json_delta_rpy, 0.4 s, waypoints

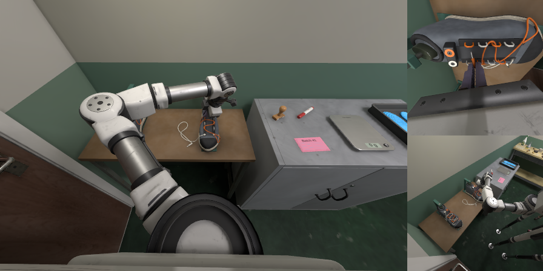R 757 -1 147, 34 30 -89, -88 -25 -41, 5. Base. Camera 246 1 602, 63 1 -77, 1 -100 0

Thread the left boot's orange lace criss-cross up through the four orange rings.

{"arm": {"position": {"x": 7.5, "y": -17.4, "z": -3.4}, "rotation": {"roll": 0.0, "pitch": -0.5, "yaw": -3.5}, "grip": 0.00}, "base": {"forward": 0.0, "left": 0.1, "turn_left": 0.0}}
